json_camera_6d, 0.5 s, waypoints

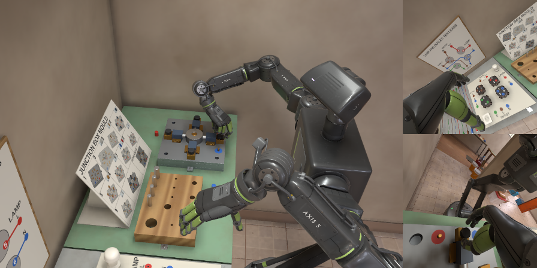R 84 -5 1711, -4 78 63, 84 37 -41, 34, tips 15 22 124, 24 71 125, 6 72 126, -10 40 67, -21 39 60. L 25 198 868, -3 77 63, 100 8 -5, 96, tips 15 12 123, 21 -106 124, 4 -106 125, -13 -107 122, -28 -104 102. Base. Camera 1173, 3 -77 -63
{"right": {"position": [0.084, -0.005, 1.711], "rotation": [0.547, -0.509, 0.665, 0.836, 0.367, -0.407], "gripper": 0.034, "thumb": [0.015, 0.022, 0.124], "index": [0.024, 0.071, 0.125], "middle": [0.006, 0.072, 0.126], "ring": [-0.010, 0.040, 0.067], "little": [-0.021, 0.039, 0.060]}, "left": {"position": [0.025, 0.198, 0.868], "rotation": [0.088, -0.630, 0.772, 0.996, 0.077, -0.050], "gripper": 0.096, "thumb": [0.015, 0.012, 0.123], "index": [0.021, -0.106, 0.124], "middle": [0.004, -0.106, 0.125], "ring": [-0.013, -0.107, 0.122], "little": [-0.028, -0.104, 0.102]}, "base": [0.000, 0.000, 0.000]}

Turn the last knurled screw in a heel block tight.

{"right": {"position": [0.084, -0.005, 1.711], "rotation": [-0.415, -0.585, 0.696, 0.909, -0.238, 0.343], "gripper": 0.035, "thumb": [0.015, 0.022, 0.124], "index": [0.024, 0.072, 0.125], "middle": [0.006, 0.072, 0.126], "ring": [-0.010, 0.040, 0.066], "little": [-0.021, 0.039, 0.060]}, "left": {"position": [0.024, 0.199, 0.867], "rotation": [0.088, -0.630, 0.771, 0.996, 0.078, -0.049], "gripper": 0.096, "thumb": [0.015, 0.012, 0.123], "index": [0.021, -0.106, 0.124], "middle": [0.004, -0.106, 0.125], "ring": [-0.013, -0.107, 0.122], "little": [-0.028, -0.104, 0.102]}, "base": [0.000, 0.000, 0.000]}
